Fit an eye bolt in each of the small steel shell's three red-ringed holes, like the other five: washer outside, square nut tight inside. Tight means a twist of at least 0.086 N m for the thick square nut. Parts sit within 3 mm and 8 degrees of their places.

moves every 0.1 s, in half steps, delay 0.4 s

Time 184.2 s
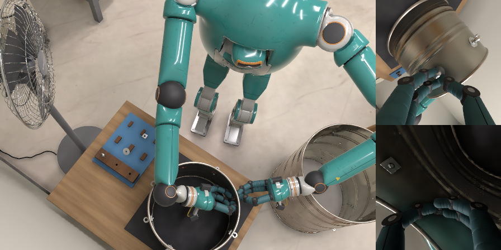C569 R548778293590544498468568566003t500488629i512501625m488515630e496746369 L552774299403519486498432427000t500506644i512491647m488499645e665730344

Rm500493498 Lt500509502i500498500
Rt500505496i500502501 Lt500509502i500502500
Lt500508502m500498500
Rt500506496 L498500500506498505500t500508503
Ri500499500m500493498 L500504500537490528500t500508503
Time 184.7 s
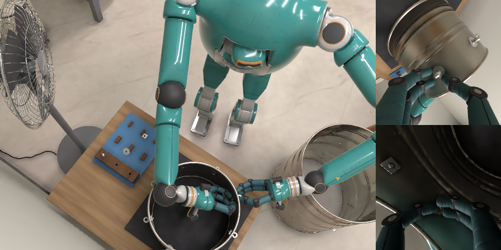C569 R548778293590544498468568566005t500488630i512505627m488515630e496746369 L552774299403519486498432427016t500515644i512479646m488484646e665730344

Rt500507495i500499499m500492497 L502506498571480551500
Rt500508495i500498499m500491497 L504506496592480547500t500506502
L505502494599490534500t500500501e494498495
Rm500491498 L505500494600498526500t500496499
L505502494602500524500t500495498
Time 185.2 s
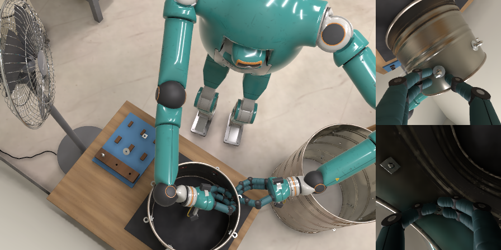C569 R548778293590544498468568565006t500487629i512506628m488514630e496746369 L552774298402504482515456412026t500524646i512481646m488481646e665739347

L504504496602500522500
L504504496602500524500
Rm500492498 L504504496602498524500t500499500
Rt500507496i500501501 L502506498602500524500e489478487
Rm500493498 L502504500602500524500
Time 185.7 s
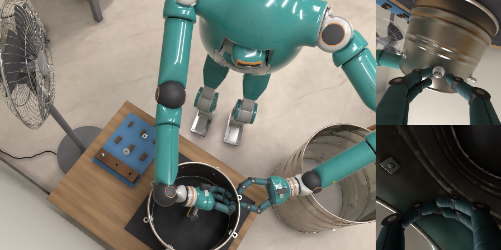C569 R548778293590544498468568565005t500487630i512505627m488514630e496746369 L553775297402500479518549415024t500521645i512481646m488481646e663735345

L502504500600500524500
L502504502602500524500
L500506502602500524500t500496500i500503500m500504500e487484491
L500504502602500524500i500504500
L500504502594500521500t500495500i500504500m500504500
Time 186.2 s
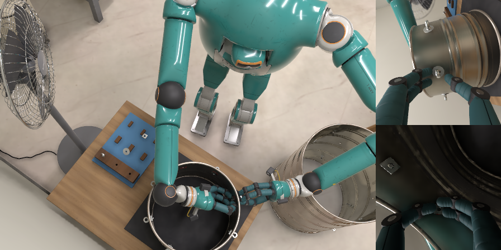C569 R548778293590544498468568565005t500487630i512506628m488514630e496747369 L554776296402499479501600493023t500521645i512481646m488481646e661731342

Rt500506496i500501500 L500504504559500514500t500495500i500504500m500504500
L500500502522500504500t500495500i500504500m500504500
L500500500504500500500t500495500i500504500m500504500
L500500498492500499500t500495500i500504500m500504500
L498500498457500490500t500495500i500504500m500504500
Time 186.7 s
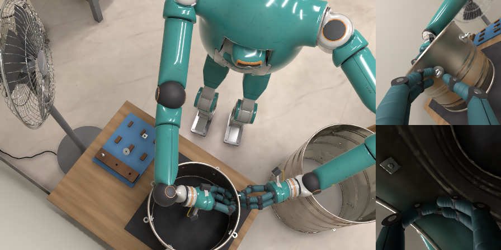C569 R548779293590544498468568566006t500487630i512506628m488514630e496746369 L553777297402499479485572568013t500515645i512485646m488485646e658728340

L498498498420500480500t500495500i500504500m500505500e504506502
Rt500507495i500499500 L496496498402500476500t500496500i500505500m500505500
L496496496398500476500t500501500i500501500m500505500
L498496496398500476500t500495498i500505498m500503499
L500496498398502476500t500485492i500512494m500509495e507512507
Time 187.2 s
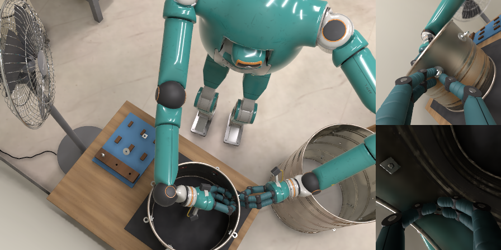C569 R548779293590544498468568565006t500487630i512507628m488514630e496746369 L553777297402500479488584553002t500509645i512490646m488490646e658729340

L500494500396502476500t500476486i500519491m500515491
L500494500398500476500t500476485i500521489m500516491
L502496502398500476500i500522489e511516511
L502494502398500476500t500481488i500520491m500512494
L500494504398500476500t500480487i500520490m500512493
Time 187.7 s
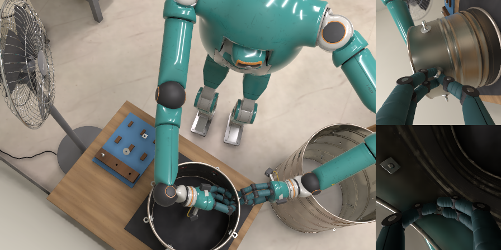C569 R548778293590544498468568565005t500488629i512506628m488514630e496747369 L552776296402500479508592461000t500504644i512491647m488497645e660732342

L500496504398500478500t500478486i500521489m500513493
L499496506398502478500e509520513
L499496506398502476500
L499498508398500476500
L499500508406500479500t500479486
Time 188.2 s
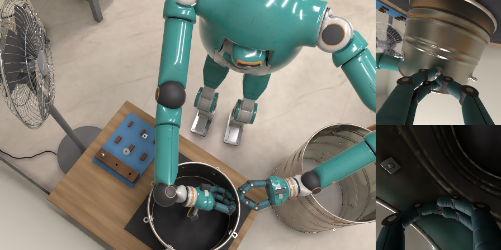C569 R548778293590544498468568565005t500488629i512506628m488514630e496746369 L552775297402500479521508403000t500503643i512491647m488499644e664739346

L499500506441500488500t500487492i500514493m500506496
L500498504478502496500t500504499i500501498m500493501
Lt500516502i500491500m500483503
Lt500517502i500489500m500484503
L502500500t500514502i500489500
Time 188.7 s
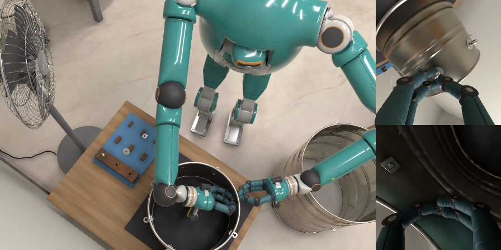C569 R548778293590544498468568565005t500488629i512506628m488514630e496746369 L552774298402500478516431430000t500503643i512490647m488498644e666745350

hold
Li500499500
hold
Rm500495500 Lm500499500
L500500500506500503500
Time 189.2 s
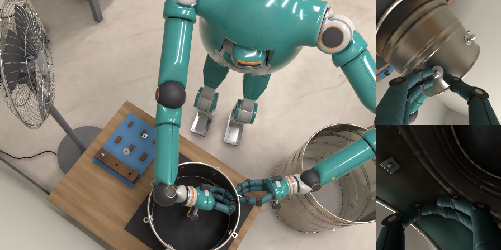C569 R548778293590544498468568565005t500488629i512506628m488513630e496746369 L552774298402500479515430431021t500520645i512480646m488482647e666745350

L502500500541498510500
L502500498581498518500e495474485
L502500496600500524500
L505500494602500524500
L504500496602500524500
L505500494602500524500e489470485
L505502494602500524500
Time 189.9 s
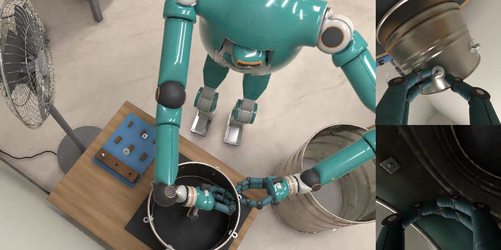C569 R548778293590544498468568565005t500488629i512506628m488513630e496746369 L552774298402500479519455413023t500521645i512480646m488481647e665742348

L504502496602498524500
L502506498602500522500
L502504498602500524500e487478487
L502504500602500524500
L502506500602500524500
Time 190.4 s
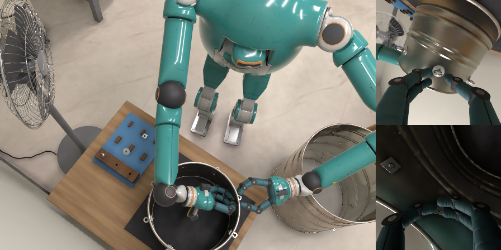C569 R548778293590544498468568565005t500488629i512506628m488513630e496746369 L553775297402499479517558420023t500521645i512480646m488481647e663734344

L500506500602500524500
L500504502600500524500t500496500i500503500m500504500
L500504504600498522500i500504500m500505500e491484491
L500504504596500521500t500496500m500505500
L500502502561500514500t500496500i500504500m500505500
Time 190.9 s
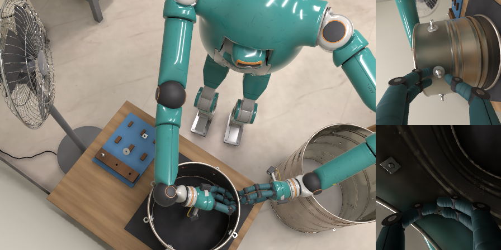C569 R548778293590544498468568565005t500488629i512506628m488513630e496746369 L554776296402499479501600493023t500521645i512480646m488481647e660730342

Lt500496500i500504500m500505500
Lt500496500i500504500m500505500
L500498500492500499500t500496500i500504500m500506500
L498498498459500490500t500496500i500504500m500506500
L496498496419500482500t500498500i500504500m500506499e502508502
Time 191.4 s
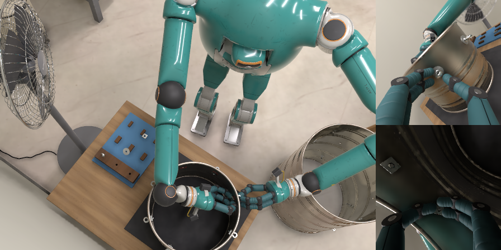C569 R548778293590544498468568565005t500488629i512506628m488513630e496746369 L553777297402500479485570569013t500516645i512485646m488486647e658728340

L496498496402500478500t500501500i500504500
L496496498398500476500i500504500m500502500
L498496498398500476500t500499500i500499500m500499500
L500496498398502476500t500489496i500507497m500506497
L500496500398500476500t500479490i500515493m500514493e507510507
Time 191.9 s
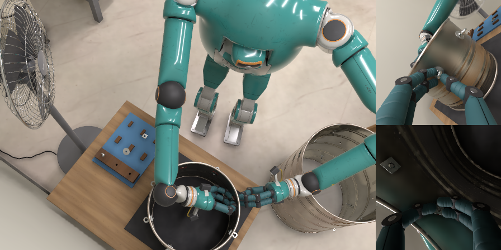C569 R548778293590544498468568565005t500488629i512506628m488513630e496746369 L553777297402500479490589545002t500511645i512490646m488494647e658729340

L500494500398500476500t500474485i500523488m500519489
L500496502398500476500t500482489i500520490m500514492
Ri500501500m500496500 L502496502398500476500t500483490i500517492m500512494
L502496502398500476500t500481489i500519491m500514493
L502496502404500477500t500480488i500520490m500515492
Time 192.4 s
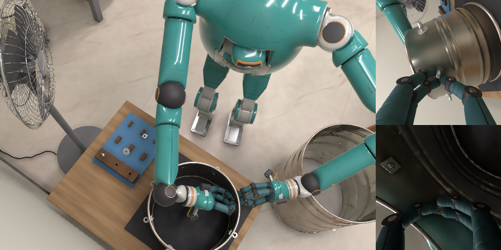C569 R548778293590544498468568565005t500488629i512506628m488513630e496746369 L552776296402499479509588453000t500507644i512491646m488499644e661733342

L502496502439500486500
L502498500478500496500
hold
Rt500507495m500495500
Ri500499500 L502498500492500499500
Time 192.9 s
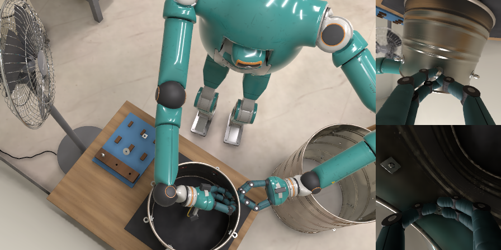C569 R548778293590544498468569565005t500488630i512506628m488513630e496746369 L552775297402500479521505402000t500504643i512492646m488501644e664739346

L502498502459500490500e504504504
L500496504421500482500
L499498506402500478500
L499498506404500479500
L502498502439500486500e503512506
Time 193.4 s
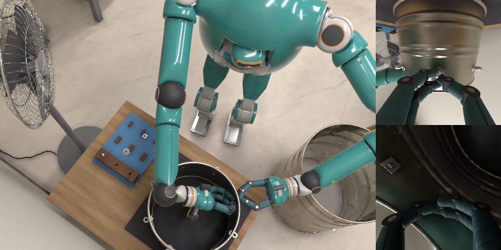C569 R548778293590544498468569565005t500488630i512506628m488513630e496746369 L552774297402500479521494402000t500504643i512492646m488501644e664739346

Ri500501500m500496500 L502498500
L502498500496500500500
hold
hold
Lt500485491i500516492m500511494
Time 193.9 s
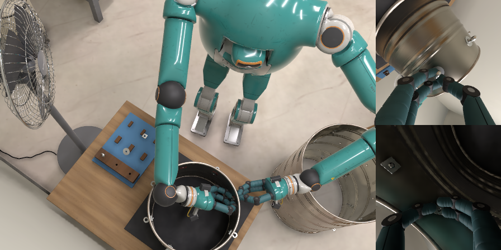C569 R548778293590544498468569565005t500488630i512506628m488513630e496746369 L552774298402500478515430431000t500504643i512492646m488501644e666744349

R504502500 Lt500495497i500506498m500504498
Lt500501500i500499500m500499500
Lt500502500i500498500m500498500
Lt500503500i500497500m500497500
Lt500504500i500497500m500496500
Lt500511501i500490499m500485501
Lt500511502i500489499m500485502
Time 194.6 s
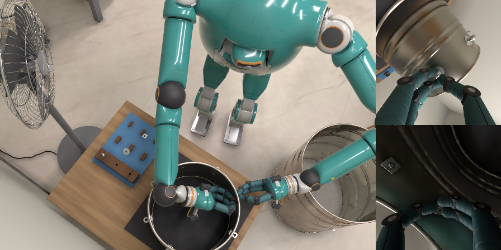C569 R548778293590544498468569565005t500488630i512507628m488513630e496746369 L552774298402500478515429431000t500505643i512491647m488500644e666744349

Lt500509502i500492500m500487502
Lt500505501i500498500
L500500500m500496501
Li500502500
L500500500508500503500
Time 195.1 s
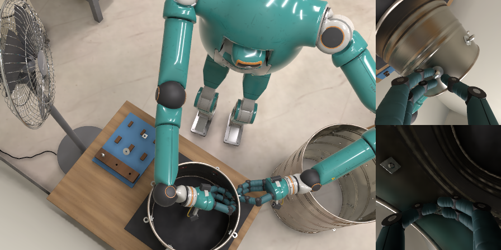C569 R548778293590544498468568565005t500488630i512507628m488513630e496746369 L552774298402500478516429431013t500515644i512482646m488488645e666744349

L502500500543500510500
L504500498578500520500
L504500496596500523500
L504500496602500524500
L505500494602500524500e492468483
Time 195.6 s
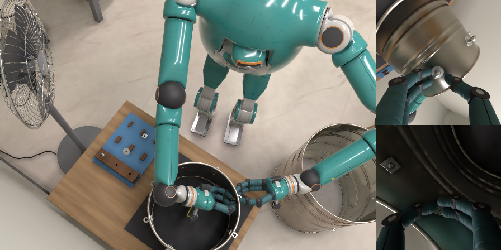C569 R548778293590544498468568565005t500488630i512507628m488513630e496746369 L552774298402499478517435426022t500520645i512480646m488481647e666744349

L503500494602500524500
L503502494602500522500
L504502496602500522500
L504504498602498524500e489478489
L502504500602498524500
